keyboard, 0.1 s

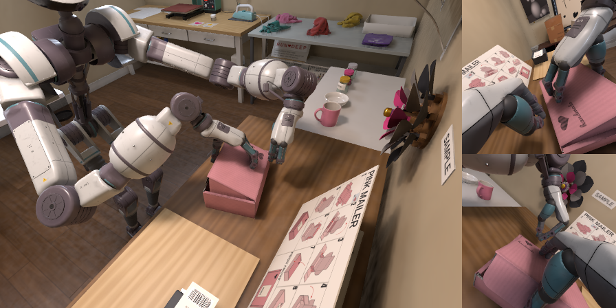R -24 585 618, 6 100 -1, 97 -6 -22, 118, tips 22 -13 152, 30 125 155, 6 125 154. L 116 579 623, -13 99 3, 23 0 97, 0, tips 20 -52 152, 31 -65 155, 5 -64 154. Base. Camera 698, -4 67 74, 100 6 0

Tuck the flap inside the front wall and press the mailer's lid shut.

R> a1 r2 w1 q1 j1 x14 L> a5 f4 s5
